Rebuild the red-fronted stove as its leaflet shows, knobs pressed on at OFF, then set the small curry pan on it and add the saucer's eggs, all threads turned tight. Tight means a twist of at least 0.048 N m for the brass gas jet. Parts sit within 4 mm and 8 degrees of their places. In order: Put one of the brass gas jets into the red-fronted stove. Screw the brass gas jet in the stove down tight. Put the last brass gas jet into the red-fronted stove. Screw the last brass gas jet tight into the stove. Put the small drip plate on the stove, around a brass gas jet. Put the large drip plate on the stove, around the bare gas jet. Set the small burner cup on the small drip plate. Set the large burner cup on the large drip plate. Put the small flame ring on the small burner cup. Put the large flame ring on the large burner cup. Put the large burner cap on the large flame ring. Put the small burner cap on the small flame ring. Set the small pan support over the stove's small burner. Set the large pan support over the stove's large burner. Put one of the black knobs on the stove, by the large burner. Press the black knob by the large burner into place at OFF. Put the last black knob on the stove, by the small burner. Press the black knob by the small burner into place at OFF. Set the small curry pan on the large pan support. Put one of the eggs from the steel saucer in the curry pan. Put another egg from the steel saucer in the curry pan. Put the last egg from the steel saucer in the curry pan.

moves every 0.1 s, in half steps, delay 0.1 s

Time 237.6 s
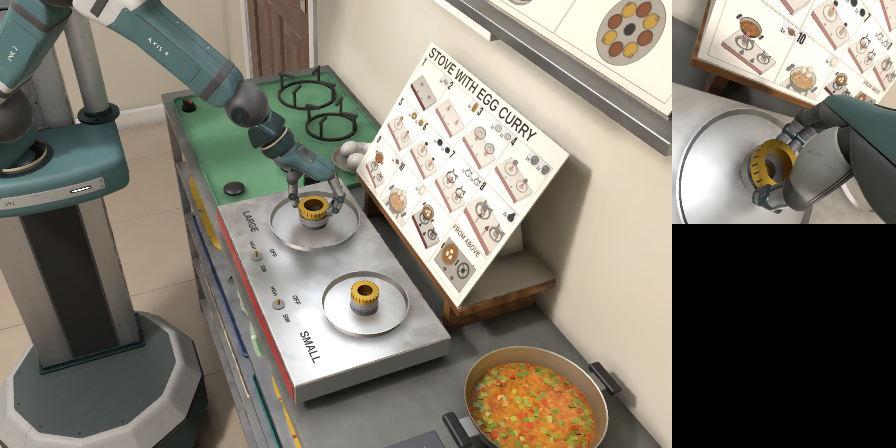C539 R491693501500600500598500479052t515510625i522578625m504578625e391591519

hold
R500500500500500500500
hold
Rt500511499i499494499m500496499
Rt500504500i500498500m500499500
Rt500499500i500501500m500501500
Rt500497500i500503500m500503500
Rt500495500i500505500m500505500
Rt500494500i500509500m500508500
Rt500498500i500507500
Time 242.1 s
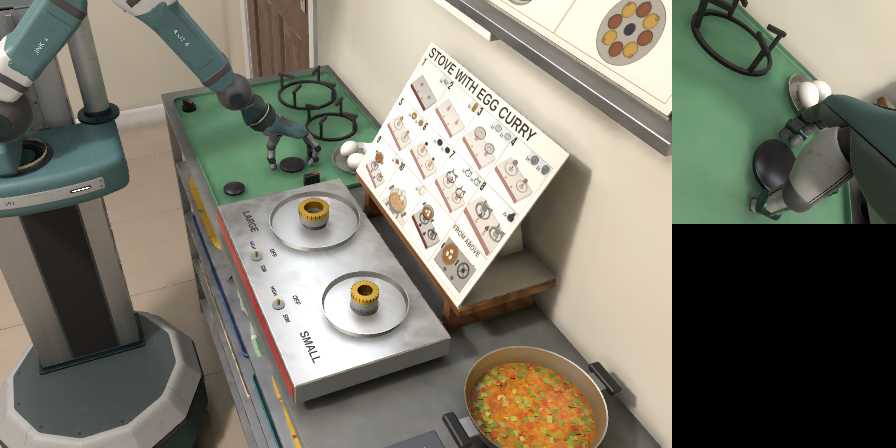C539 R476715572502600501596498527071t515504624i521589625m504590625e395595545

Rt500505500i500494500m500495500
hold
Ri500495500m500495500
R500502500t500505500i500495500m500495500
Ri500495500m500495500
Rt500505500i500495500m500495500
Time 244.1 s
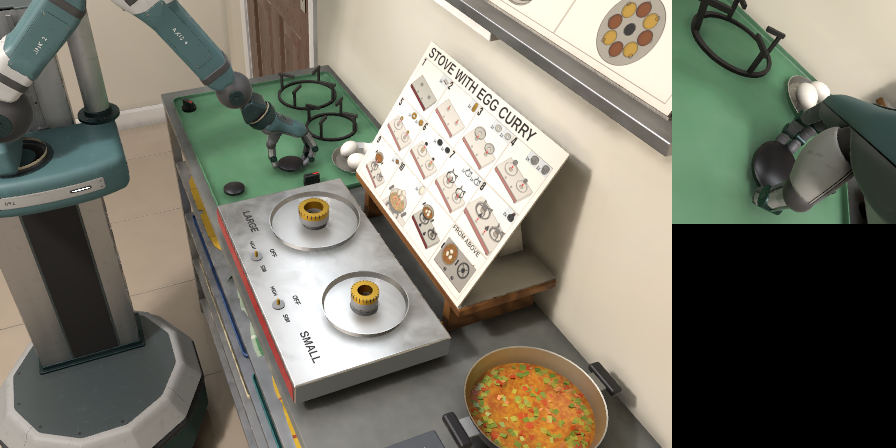C539 R476714572502600501596498527053t515510624i522577625m504578625e394594545

R509446465500508500500
R515442438500512500500
R519444416500516500500
R521448403500520500500
R523452399500520500500
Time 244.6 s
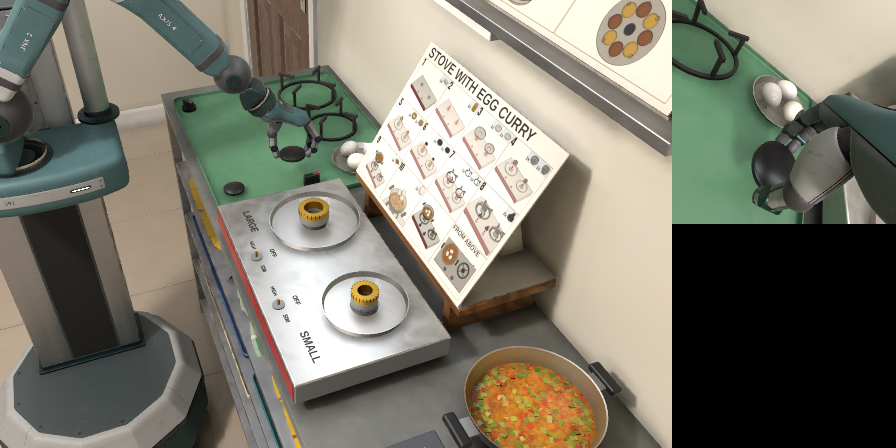C539 R478701561502600501598498519053t515510624i522577625m504578625e387588539

R524456398499520501500
R526460394499522501500
R524464392500522500500
R523464391500522500500
R523466391500520500500
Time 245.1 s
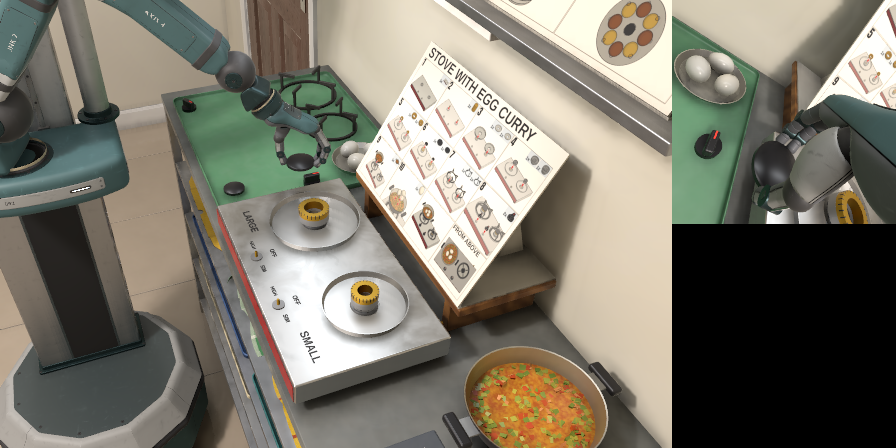C539 R484690535502600501600498501053t515510624i522577625m504578625e384585530

R523470391500520500500
R523474394500518500500
R523478399500518500500
R517488417500514500500
R512498441499510499500
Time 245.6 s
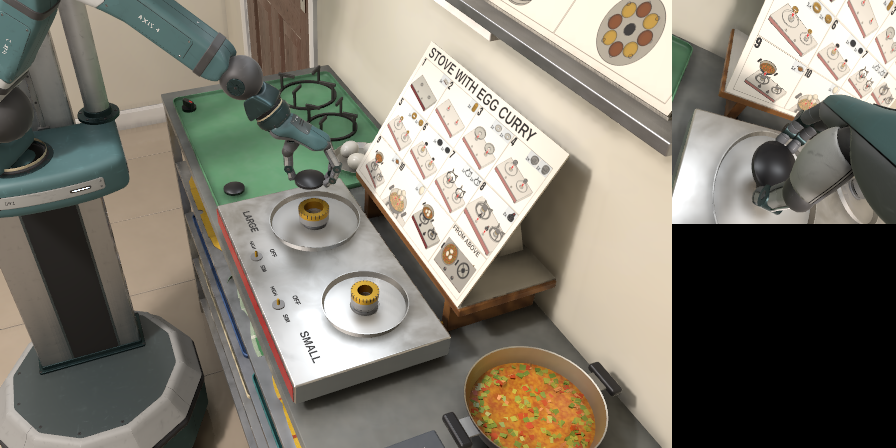C539 R490683510501600501599499483053t515510624i522577625m504578625e385586523

R505502469
R499500487
hold
hold
R500516497t499512499i499493499
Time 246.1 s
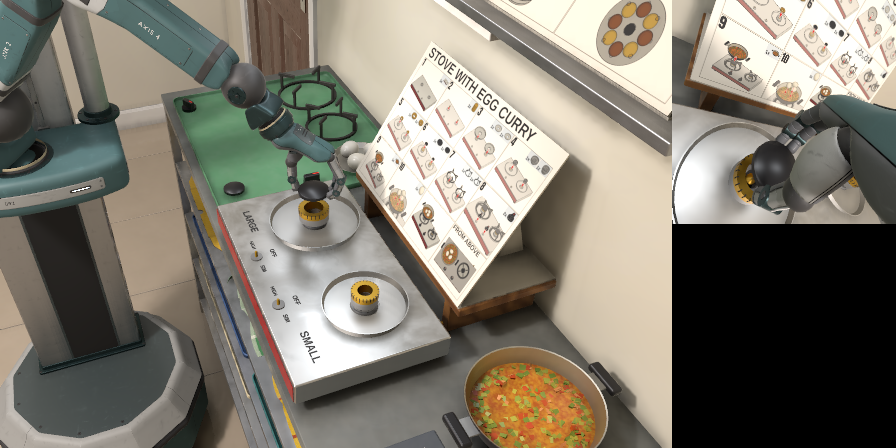C539 R492682502502600500598498479053t515510624i522577625m504578625e386587520

R500532497
R500538497
R499532499
R499524499
R500516500500500500500
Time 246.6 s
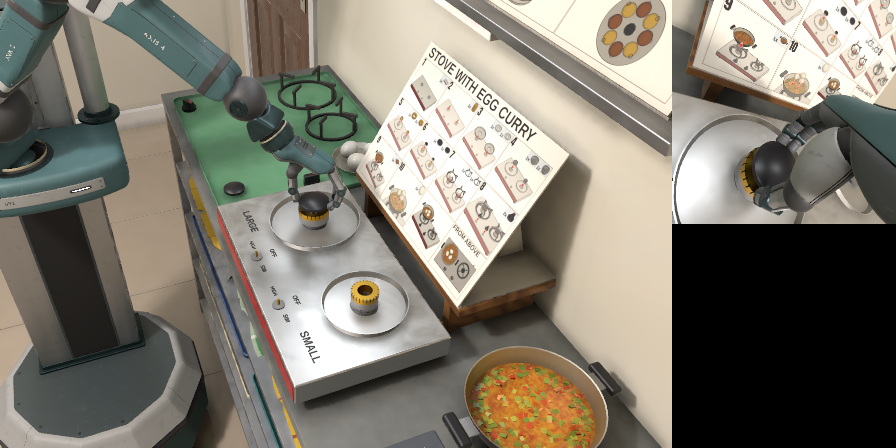C539 R492689501502600500598498479053t514510624i521577625m504578625e389589519

R500508500
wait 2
R500502500t501506500i500496500m500498500
Rt500499500i500499500m500499500
Rt500498500i500502500m500502500
Rt500496500i500504500m500504500
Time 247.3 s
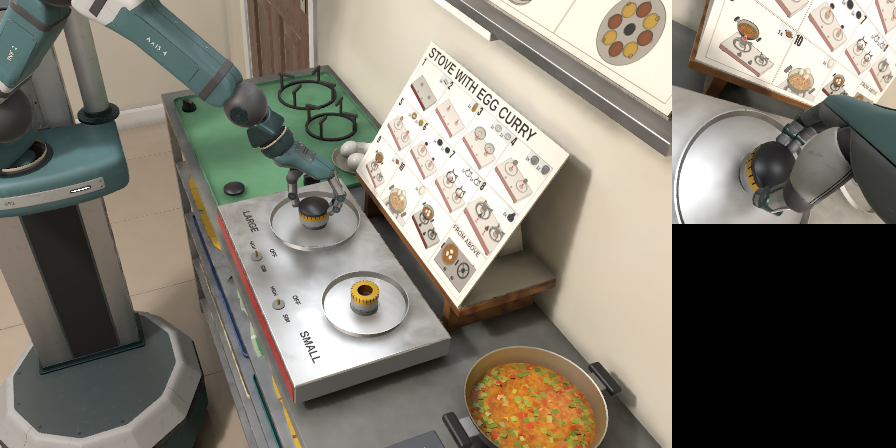C539 R492691501502600500598498479055t514509624i521578625m504579626e390590519

Rt500493500i500511500m500511500
Rm500509500
Rt501499500i500506500m500505500
Rt501502500
hold
hold
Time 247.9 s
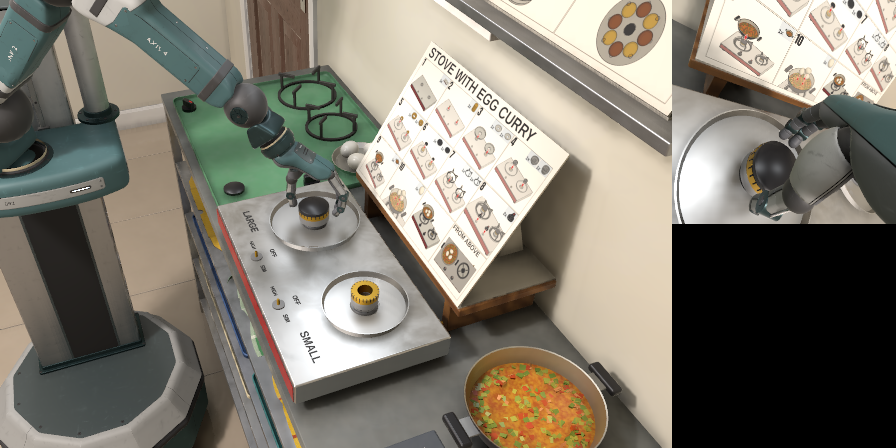C539 R492692501502600500598499479070t515504624i521589625m504589626e390590519

R500478500
R499458501
R490454509
R478464520500496500500t500506500i500495500m500495500
R460480539500494500500
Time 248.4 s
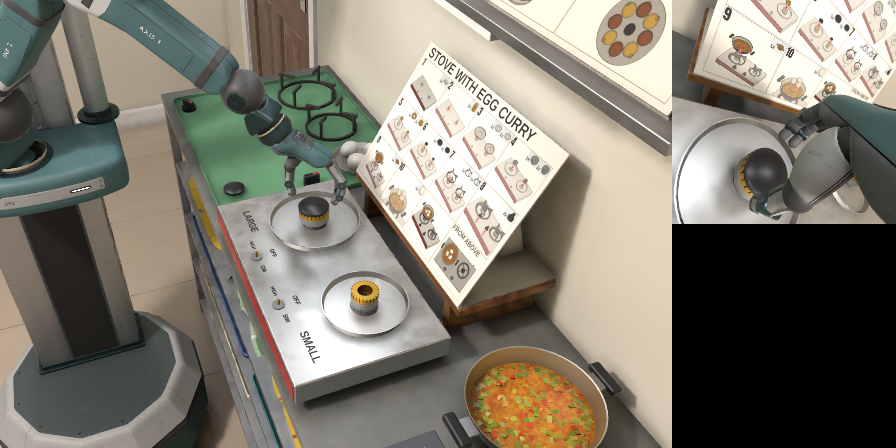C539 R490685503502600500598498479069t515505624i521589625m504588626e387588520

R442494558500490500500t500506500i500495500m500495500
R431506570500488500500t500502500i500499500m500499500
R429514574501488501500t500506500i500497500m500498499
R429520574501486501500t500501500i500499500m500499500
R428524575501484501500t500505500i500496500m500497500
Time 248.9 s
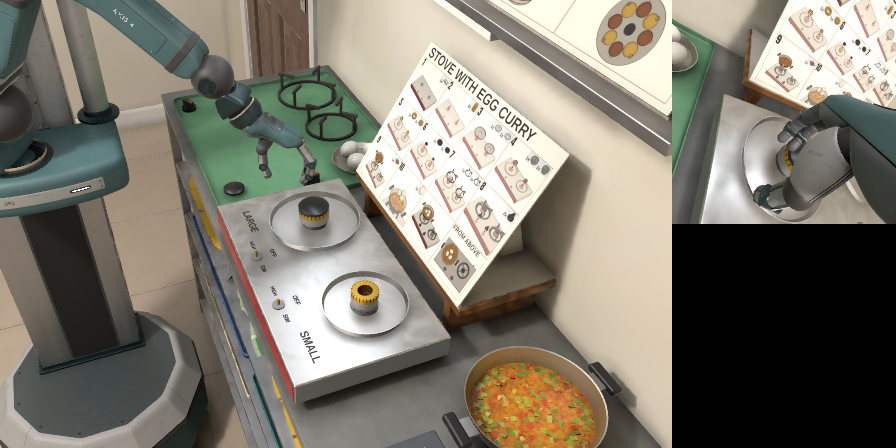C539 R475685518502600500599498488055t515513624i521582625m504583625e376581525

R428528575500484500500t500499500i500499500m500499500
R429532574501484501500
R431536573501484501500
R434540573501482501500
R437544570500482500500
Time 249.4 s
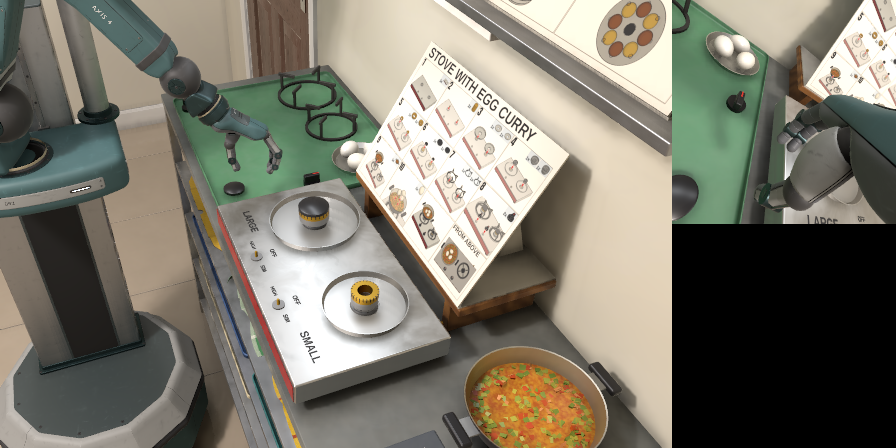C539 R457693536502600500600498502053t515513624i521581625m504581625e367578530

R441548563500482500500
R455548548501488501500
R471544534501492501500
R486528518
hold
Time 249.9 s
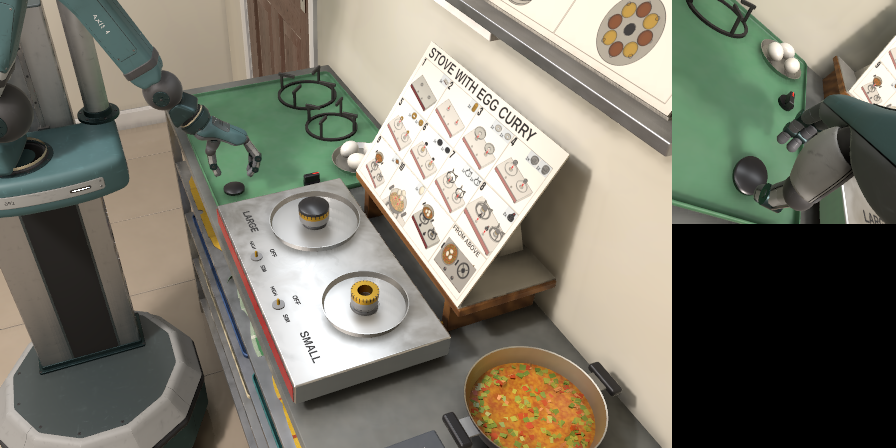C539 R446704547502600500599498514054t515513624i521581625m504581625e368578533

hold
hold
hold
hold
R499518501
R499536501
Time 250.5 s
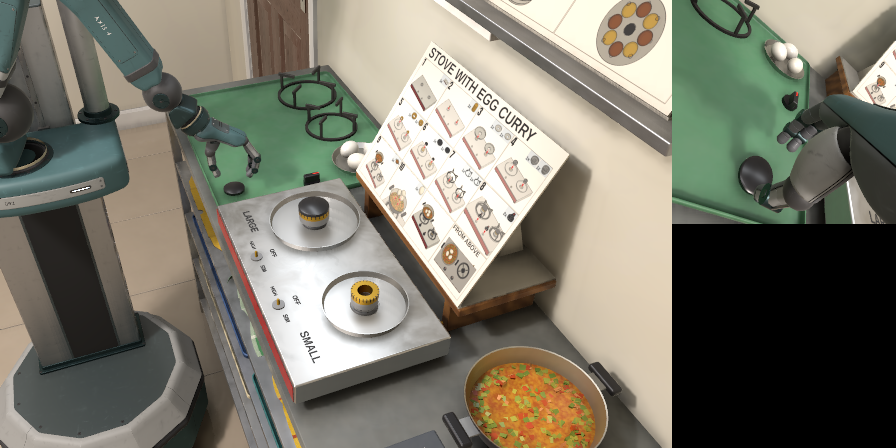C539 R446705548502600500599498514054t515513624i521581625m504581625e369579533

R501544501
R500538500
R499530501
R497522500
R500510500
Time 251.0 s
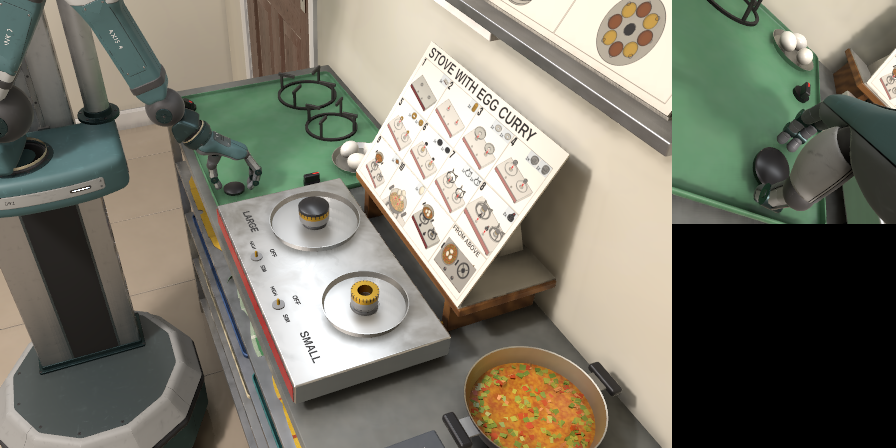C539 R445714548502600500599498514054t515513624i521581625m504581625e378583535

hold
hold
Rt500505500i500495500m500495500
hold
Rt500505500i500495500m500495500
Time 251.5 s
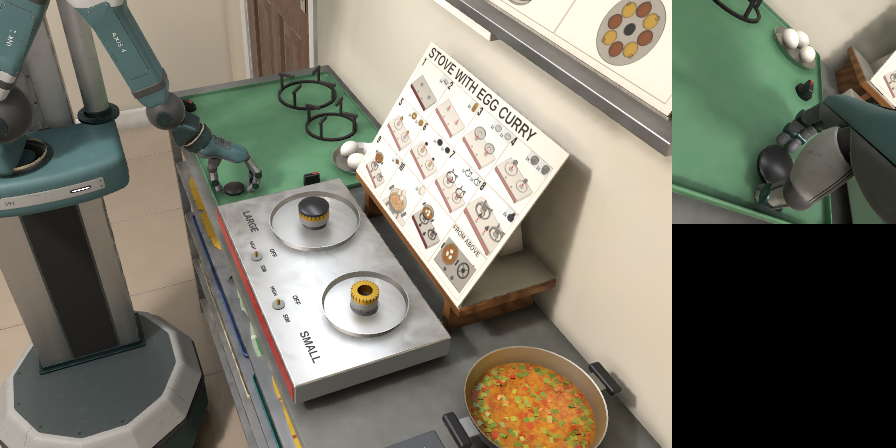C539 R446715548502600500599498514050t515514624i521579625m504579625e380583535

Rt500504500i500495500m500495500
Rt500504500i500495500m500495500
Rt500499500i500499500m500495500
Rt500503500i500498500m501500500
Rt500508499i500496499m500500499
Rt501512498i500494499m500499499
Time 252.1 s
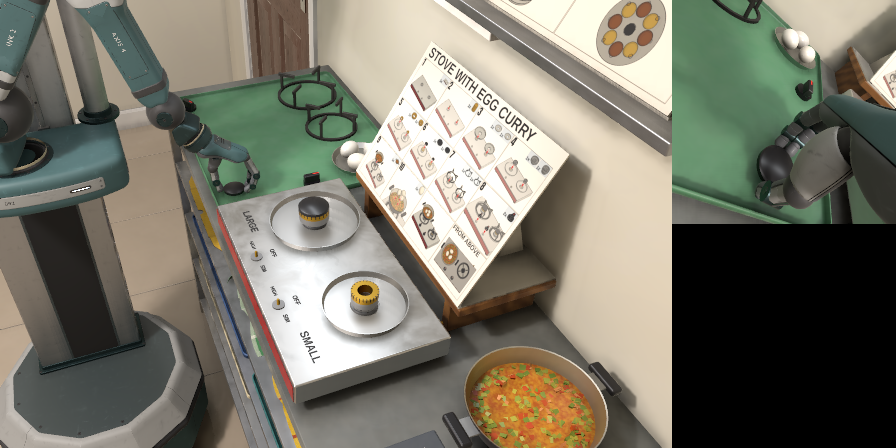C539 R446715548502600500599498514043t515515624i521574626m504573626e380583535

R500502500
Rt501511499i500493499m500496500
hold
Rm500495499
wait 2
R500496500
R500490500
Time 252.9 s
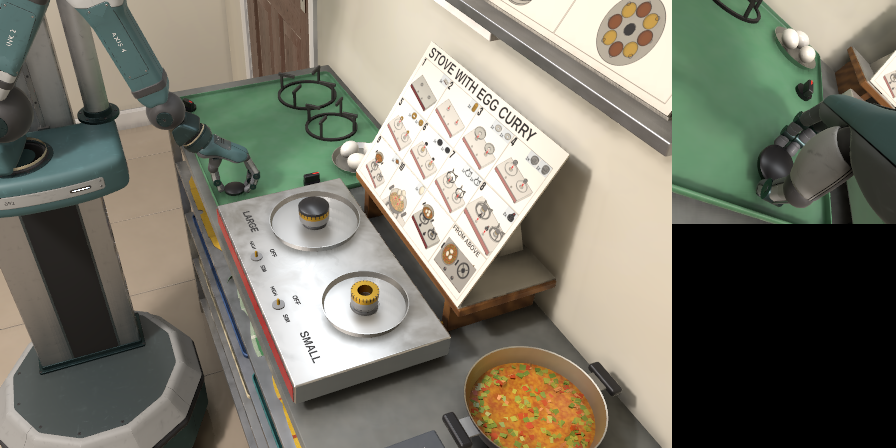C539 R446715548502600500599498514041t515518624i522573625m504574625e380583535

R500478500
R500466497
R509454484500504500500
R522446467500510500500
R537442445500516500500
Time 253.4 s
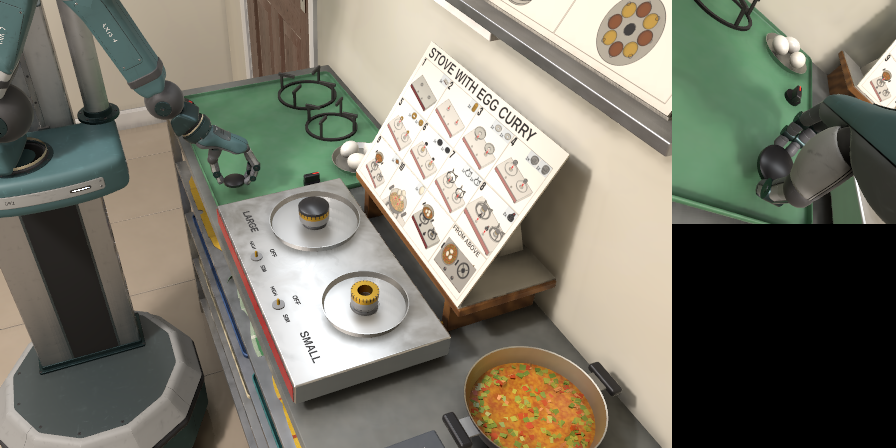C539 R447707546502600500599498512041t515518625i522573625m504574625e374580534

R548442428500520500500
R556444415500522500500
R559448410500520500500
R560452408497520500500
R560456406499520499500
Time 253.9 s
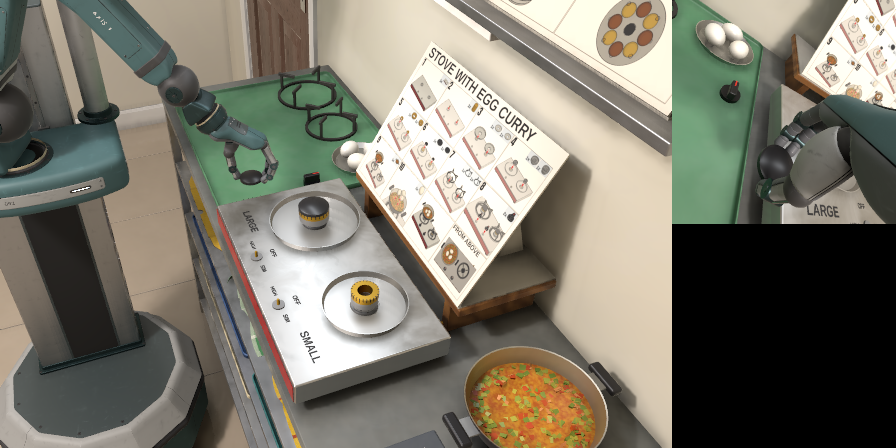C539 R460693528502600500600498495041t515518625i522573625m504574625e368578529

R562460404499520499500
R561462403500518500500
R561466403499516501500
R561468403499516499500
R561470403499516499500
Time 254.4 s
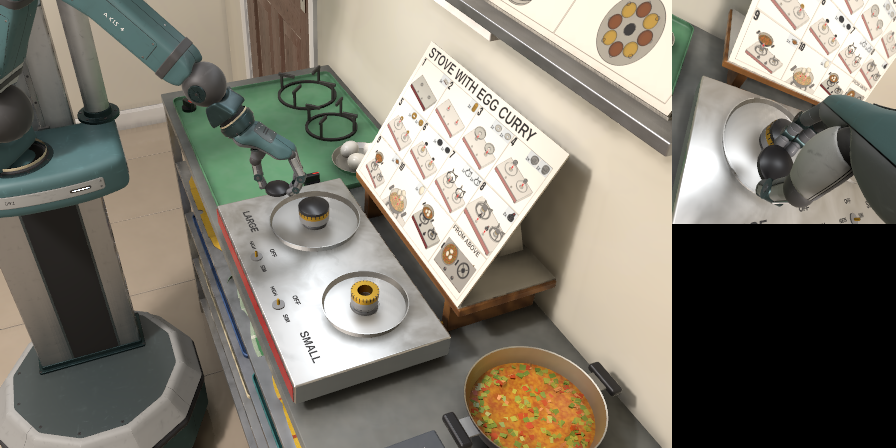C539 R475684504501600500598499479041t515518625i522573625m504574625e374581523

R561472403499516499500
R562476401499514499500
R562480401499514499500
R562484401499512499500
R563490403499512499500
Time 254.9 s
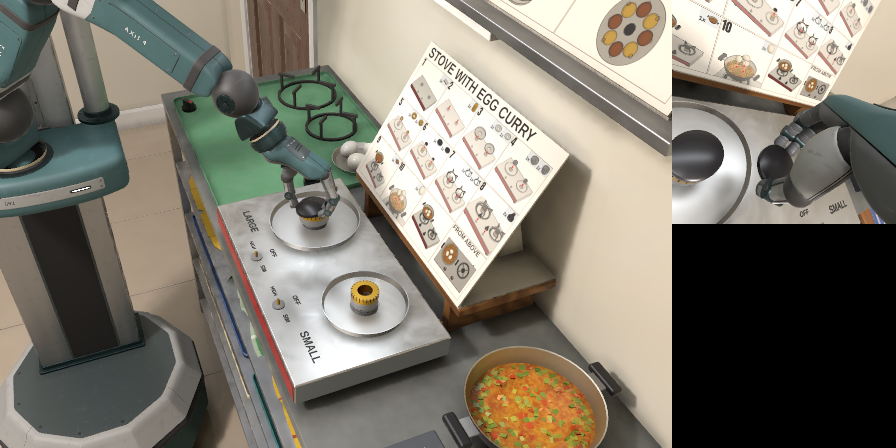C539 R491678480501600500594499466041t515518625i522573625m504574625e385588514

R565496402499510499500
R565502402499510499500
R562512404499510499500
R559520410499510499500
R550526423499508499500
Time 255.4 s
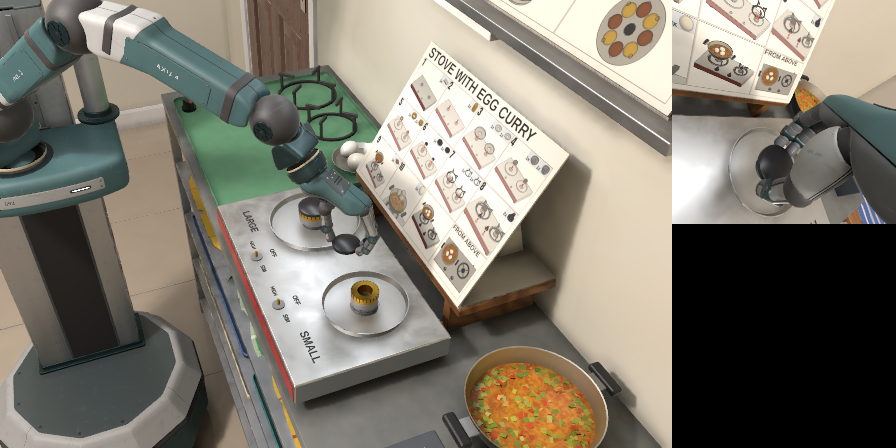C539 R508678456501600500591499457041t515518625i522573625m504574625e400603503

R536526444
R519518470499502499500
hold
hold
hold
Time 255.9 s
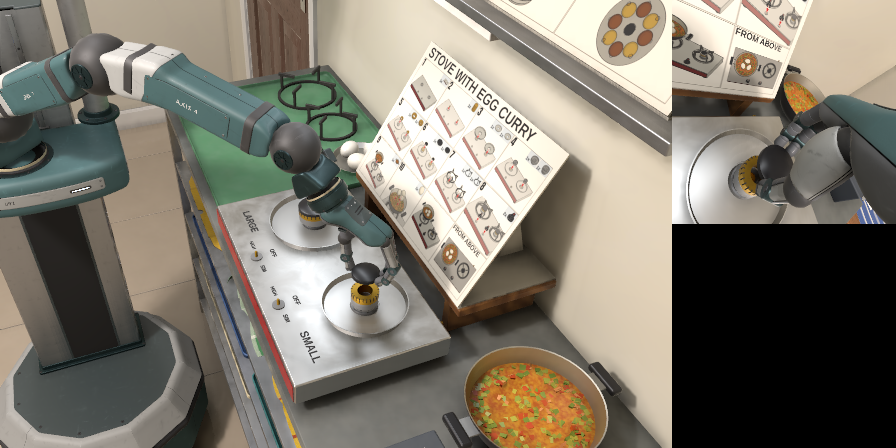C539 R514682446501600499589499455041t515518625i522573625m504574625e408618496

R500516500499500499500
R500532500
R500538500
R500532500
R499522499
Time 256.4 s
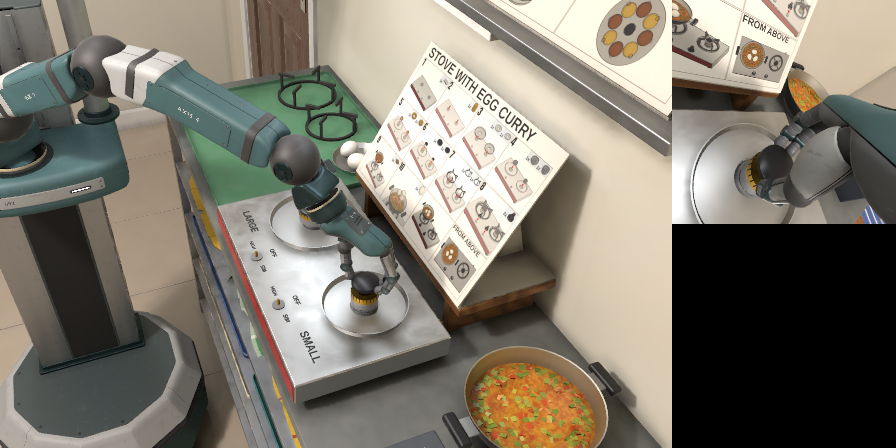C539 R514688446502600499589498455041t515518625i522573625m504574625e408619496

R499516499
R500508500
hold
hold
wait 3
Rt500506499i499497499m500498499
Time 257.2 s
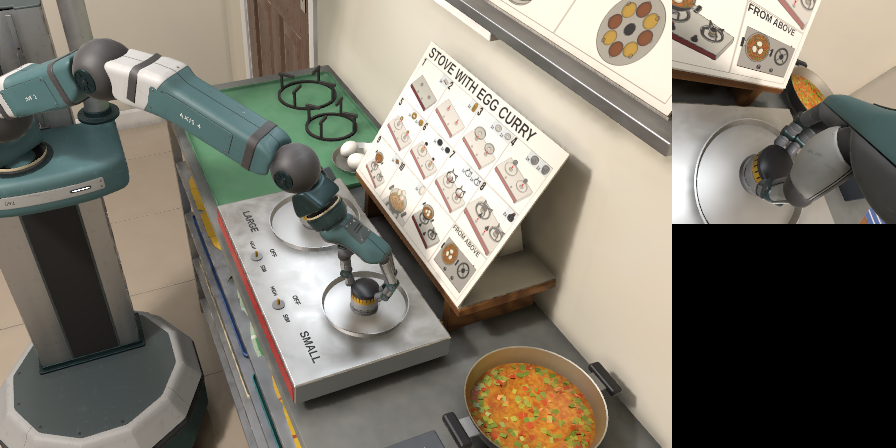C539 R514691446502600499589498455041t515518625i522573625m504574625e409620495

Rt499500500i500499500m500499500
Rt500498500i500502500m500502500
Rt500496500i500504500m500504500
Rt500494500i500508500m500507500
Rt500496500i500506500
Rt500499500
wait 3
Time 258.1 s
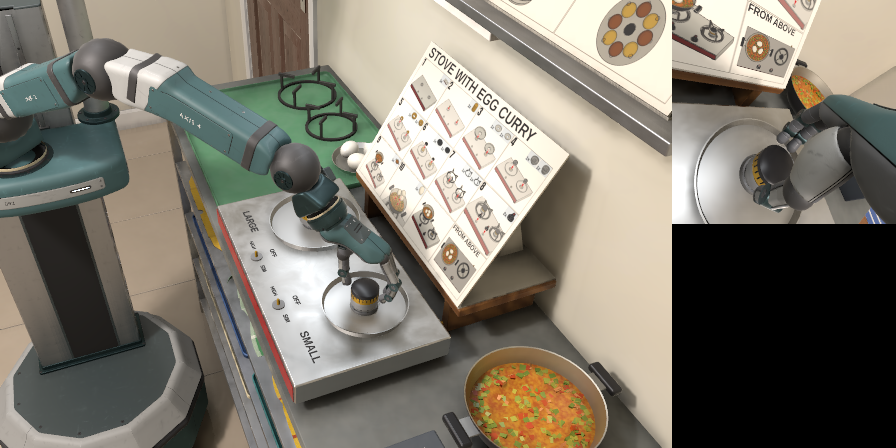C539 R514691446502600499589498455054t515512625i522581625m504581625e409620495

hold
R500480500501502499500
R500460503
R495454518500498500500
R488466540500494500500t500507500i500494500m500494500
R482478573500490500500t500513500i500488500m500488500
R475482598500488500500t500512500i500488500m500488500
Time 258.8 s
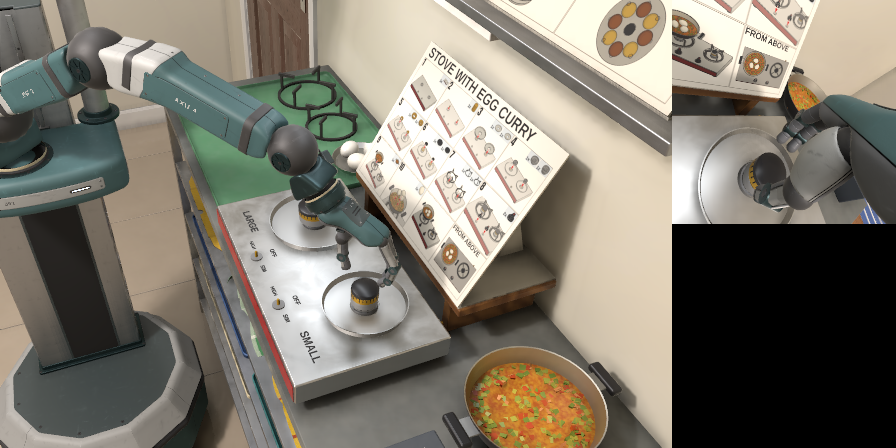C539 R513684450502600499590498456051t515514625i522580626m504580625e407614498

R472486613501486501500t500511500i500489500m500489500
R472492616501484501500t500503499i499497499m500499499
R478498616501484501500t500503500i500497500m500497500
R479498618501482501500t500502500i500497500
R479498621501482501500t500506498i500495499m501496499
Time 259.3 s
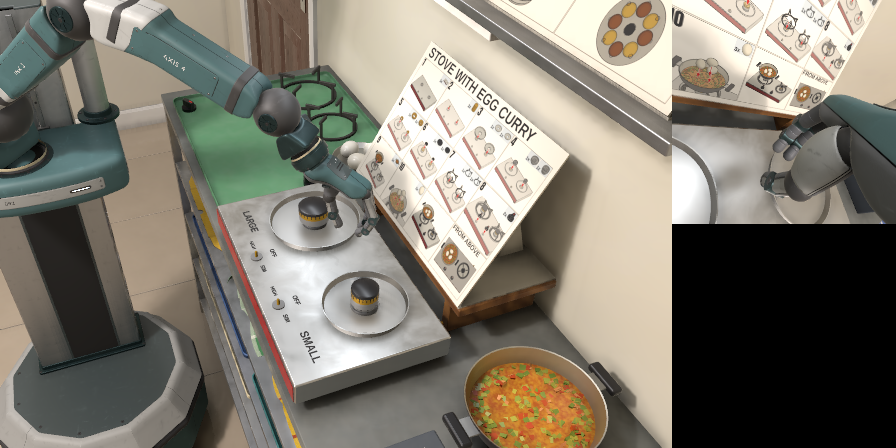C539 R507681476503600499594497467025t515527624i521567625m504568625e399599510

R481500619501482501500t500502500i500499500m500499500
R482502621501482501500t500499500
R485502621501480501500t500498501
R485504621501480501500
R488504621500480500500
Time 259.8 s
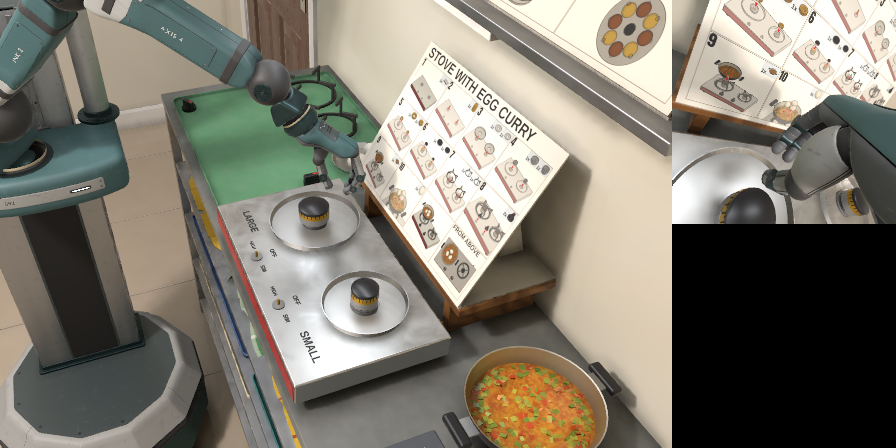C539 R502681506502600500599498483021t515529624i521564625m504565625e393592521

R489506620501480501500
R490504621501478501500
R492504623500478500500
R493506624500478500500
R495508623501480501500
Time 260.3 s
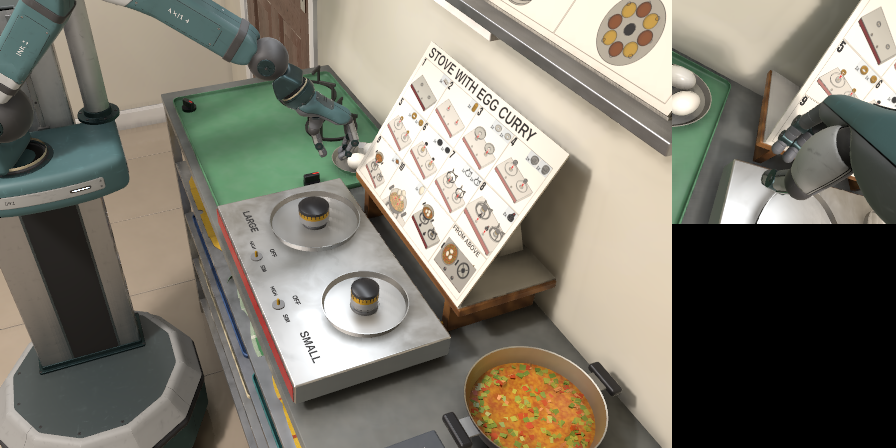C539 R499683536502600500600498502021t515529624i521564625m504565625e391590530

R496508622501480501500
R497508623500480500500
R497508623500478500500
R500510623500480500500
R502510622500480500500
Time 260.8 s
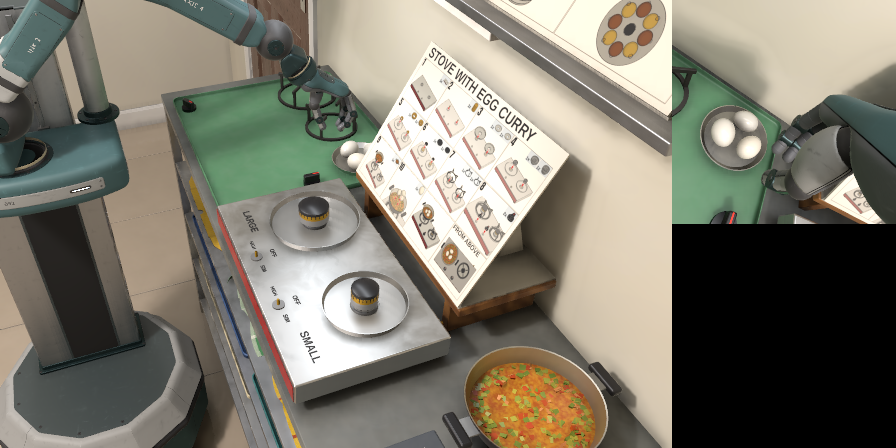C539 R499684563501600500598499518021t515529624i521564625m504565625e394593541

R502512622500482500500
R502512622501482499500
R505512622501482499500
R506514621500482500500
R508516619500484500500
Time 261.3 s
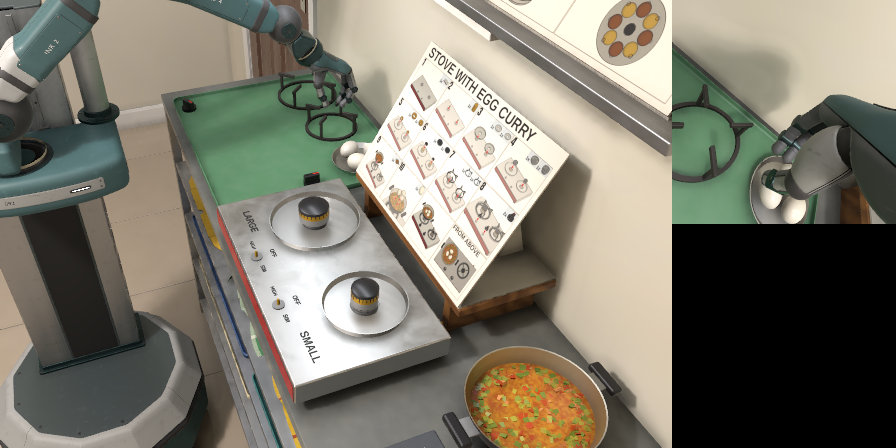C539 R500687594500600500594499535021t515529624i521564625m504565625e399601552

R508518619501484499500
R508520617501486499500
R508524611501486499500
R508526587501490499500
R504526561501494499500
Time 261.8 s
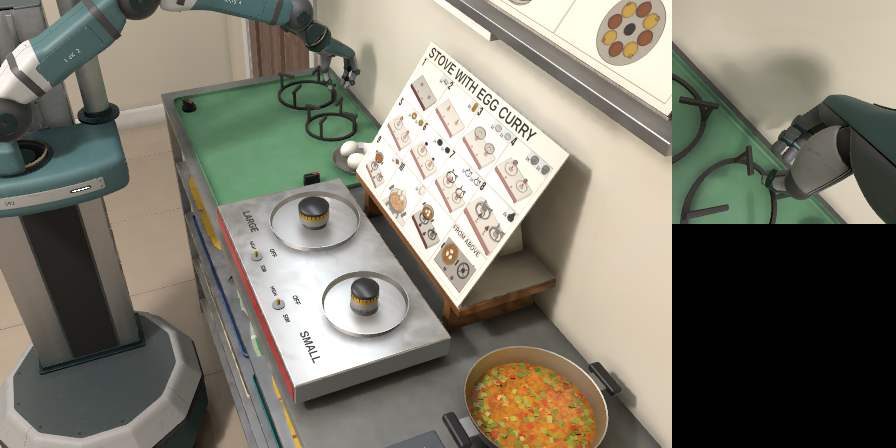C539 R503693626500600500587500549021t515529624i521564625m504565625e405617566

R500516530
R499506511
R499500501500500500500
hold
hold
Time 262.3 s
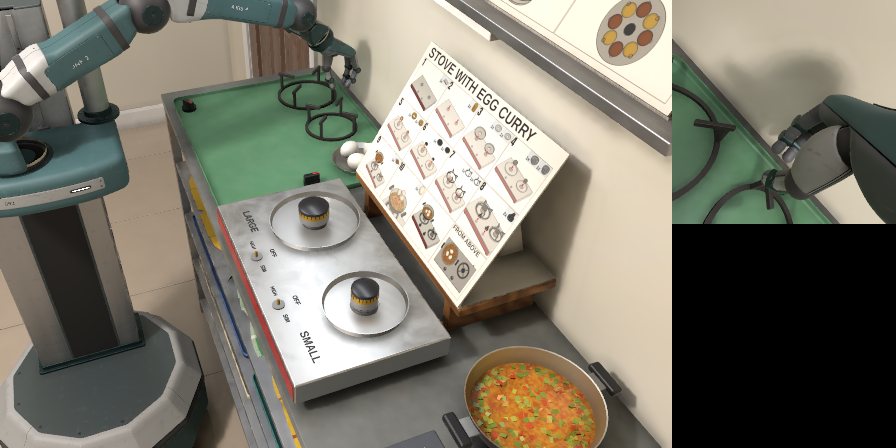C539 R503696634500600500586500552021t515529624i521564625m504565625e407624570

B501500500
B510500500
B525500500
B540500499
B548500499
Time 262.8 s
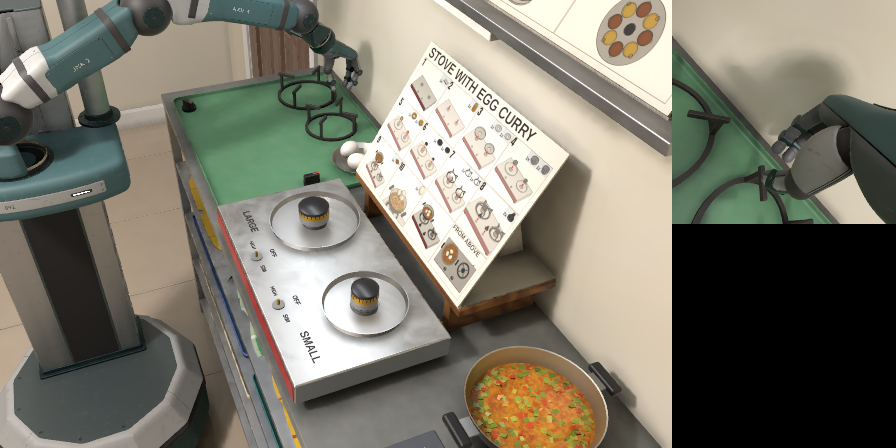C539 R505696629500600500585500552021t515529624i521564625m504565625e409624567

B546500499
B535500500
B517500500
hold
hold
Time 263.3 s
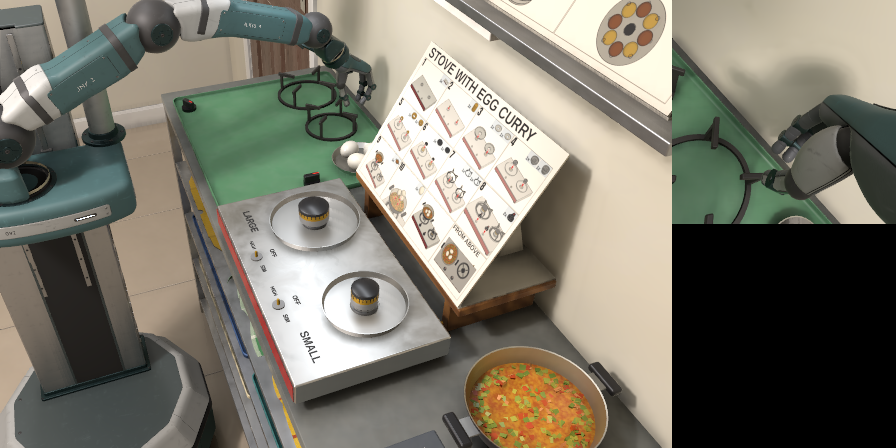C539 R512696612500600501586500552021t515529624i521564625m504565625e416624549

hold
hold
hold
hold
R499514496
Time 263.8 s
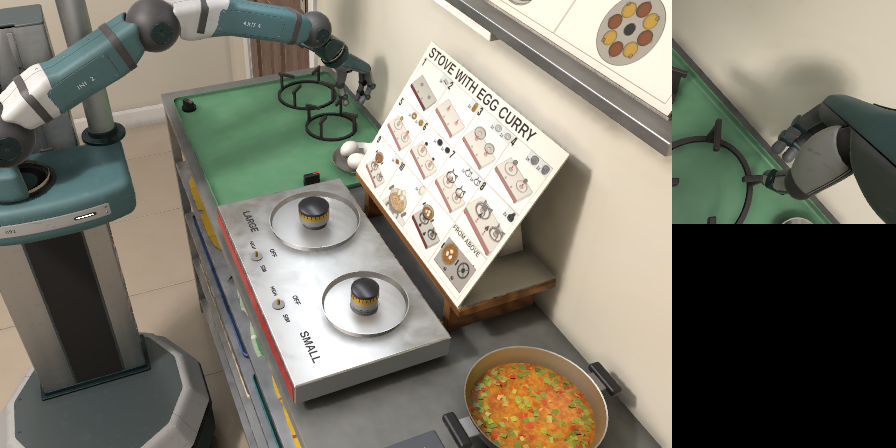C539 R512696613500600501586500552021t515529624i521564625m504565625e416624549

R499530490
R499536493
R500530497
R499524499
R499520496
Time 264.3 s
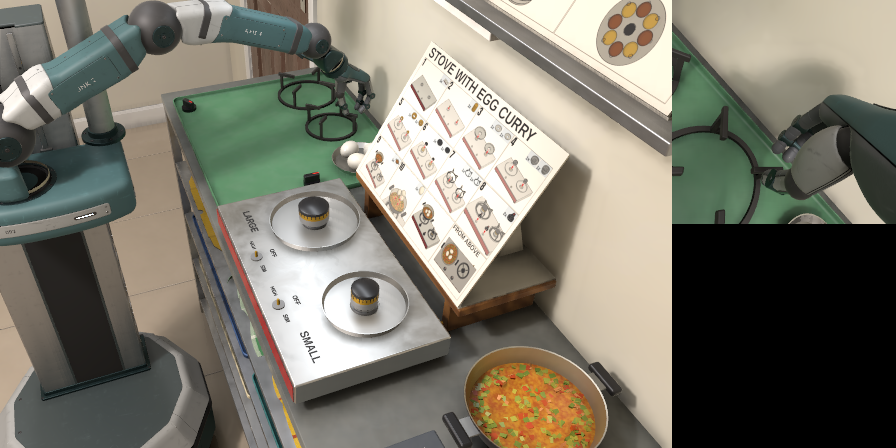C539 R512702612500600500586500552021t515529624i521564625m504565625e416625549

R492510483
R485502471500502500500
R478498463500504500500
R475498463
R474500465500502500500m501499500
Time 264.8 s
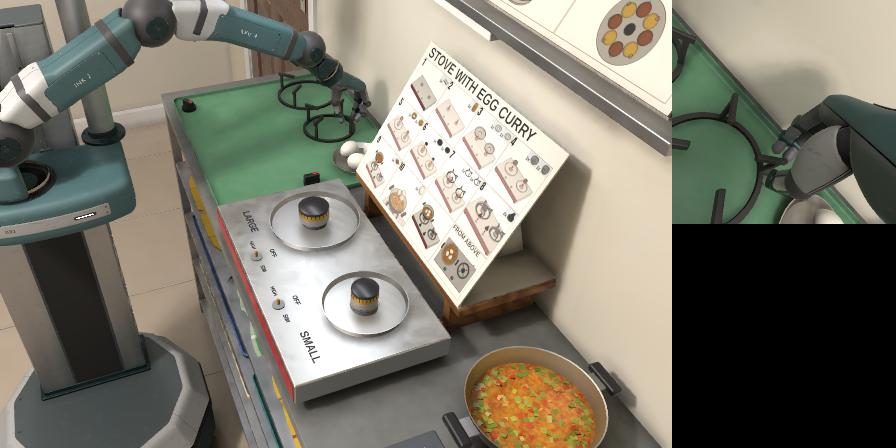C539 R508705606500600500586500550021t515529624i521564625m504566626e415620547

R469498466500502500500
R466498468
R466498471m500498499
R467500476
R471498480
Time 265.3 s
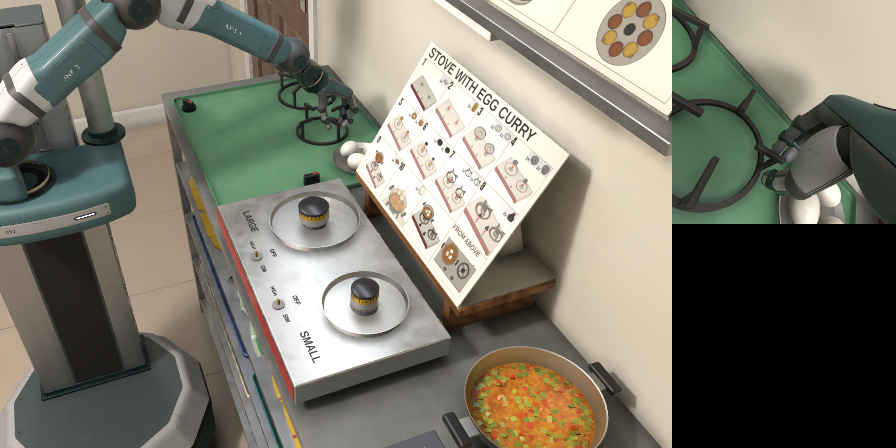C539 R501705599501600501587499549021t515529624i521564625m505565626e410610543

R481480488
R493462498
R501456513
R504462526500498500500m500501500
R503478521
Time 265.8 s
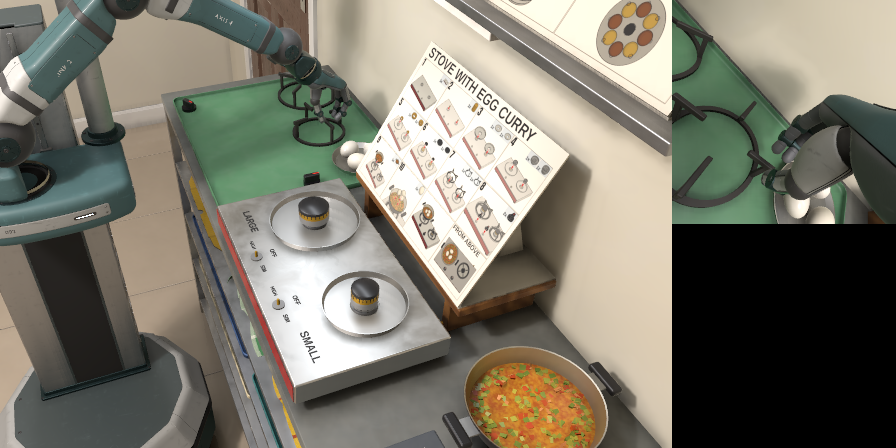C539 R497698598500600501587499549020t515529624i521564625m504564625e407604541

R501492510500498500500
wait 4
R501500499
hold
hold
hold
R496514504
R491528508499498501500
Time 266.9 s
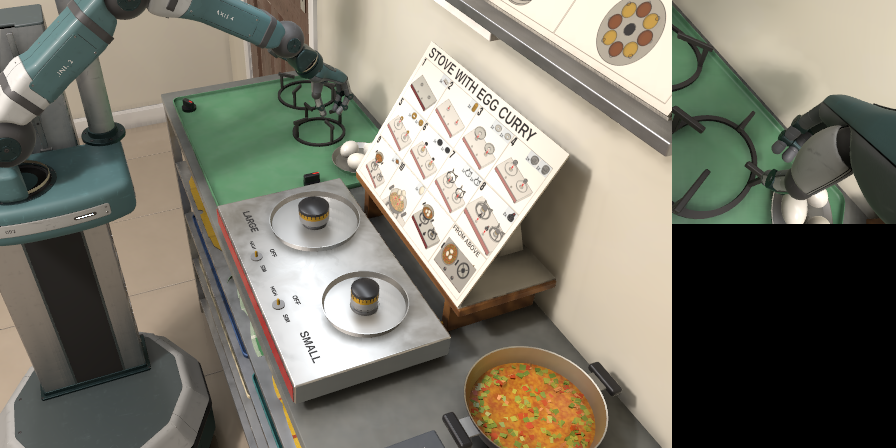C539 R498696600500600500586499550021t515529624i521564625m504565625e406605542

R493536507
R497530503
R499524499
R500518500
hold
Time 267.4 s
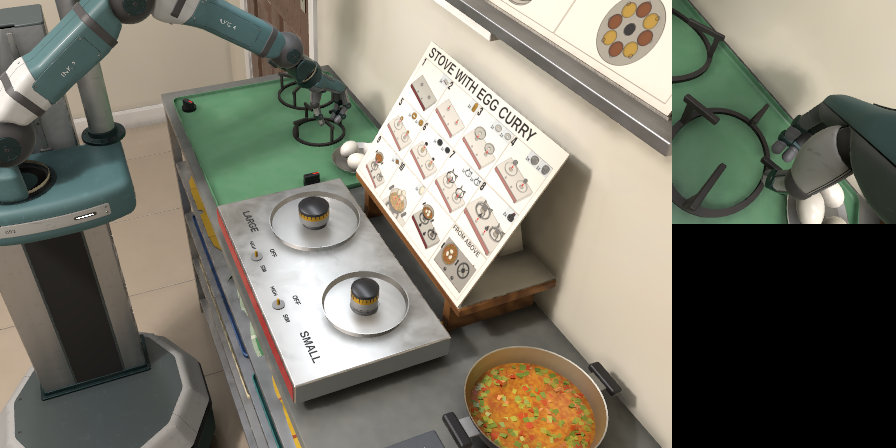C539 R497704601500600500586500551021t515529624i521564625m504565625e408608543

hold
hold
Rt500505500i500495500m500496500
hold
Rt500505500i500494500m500496501
Rt500505500i500494500m500496500
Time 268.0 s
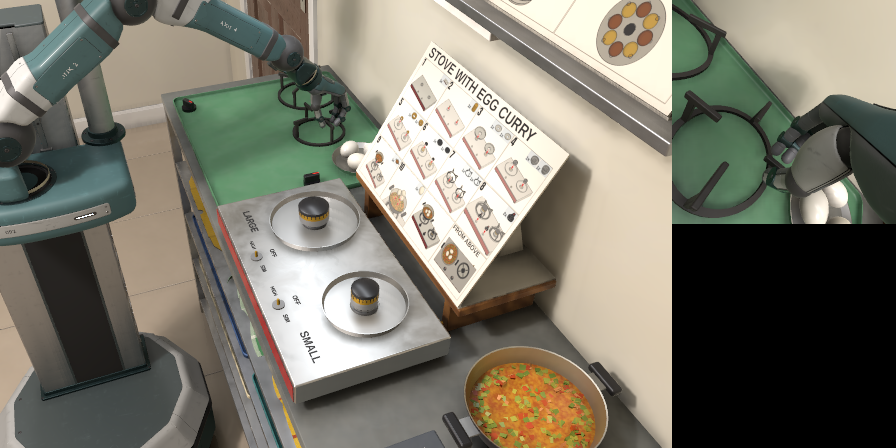C539 R497705601500600500586500551014t515532625i521561626m504562625e408608543

Rt500505500i500494500m500495500
Rt500505500i500494500m500495500
Rt499500500i500494500m500495500
Rt500500499i500499499m500495500
Rt500503499i499496499m500499500
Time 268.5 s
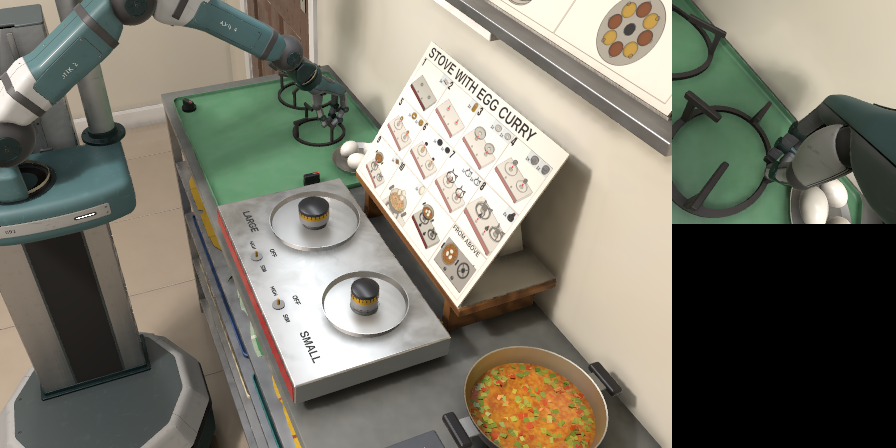C539 R497705601500600500586500551004t515536625i522554627m504556626e408608543

Rt501517495i499490496m500498498
Rt503528489i498482492m500494496
Rt504535483i498476488m500490494
hold
R497500500
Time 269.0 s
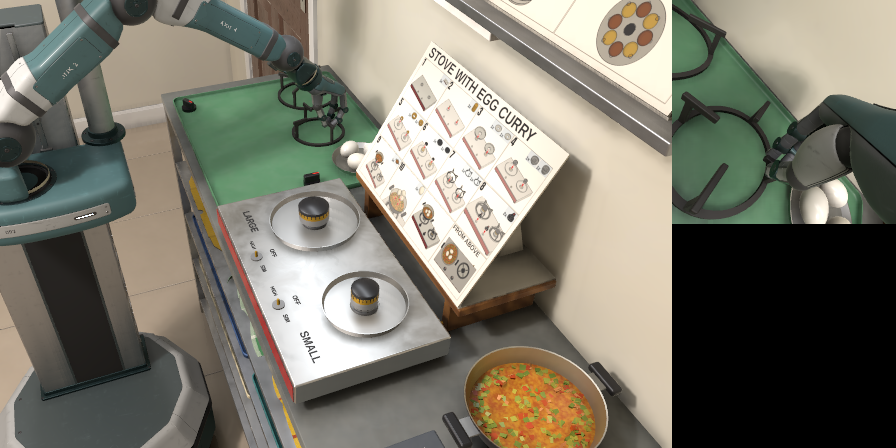C539 R497705601500600500586500551000t515538624i523553626m504554625e408608543

hold
hold
hold
R500494500
R500486500
R500472500
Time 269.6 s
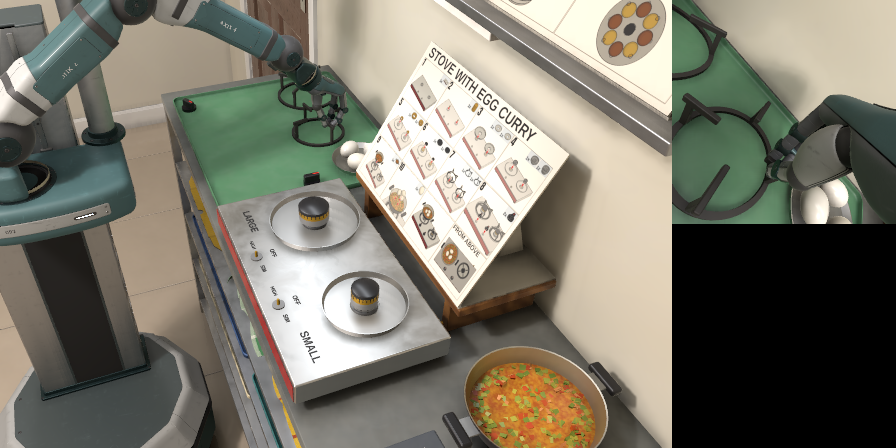C539 R497705601500600500586500551000t514538624i520553626m503554625e408608543

R500462500
R500448500
R500440500
R499456499
R497482500
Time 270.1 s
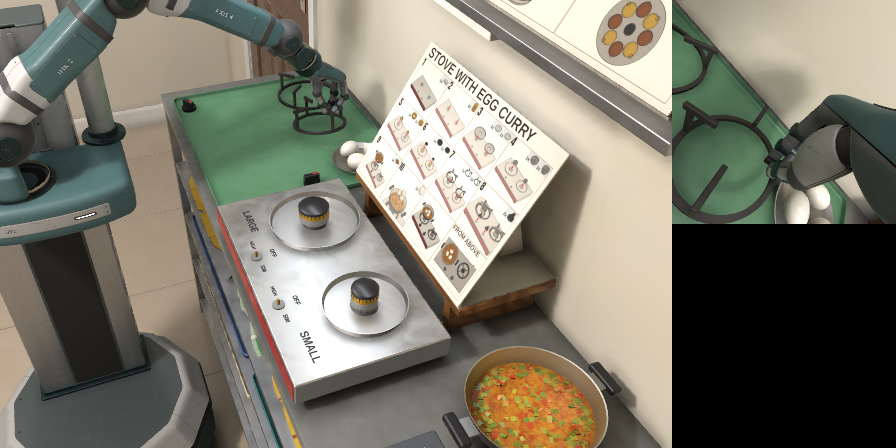C539 R497694601500600500586500551000t514539624i520553626m503554624e406604542

hold
hold
R499498501
hold
hold
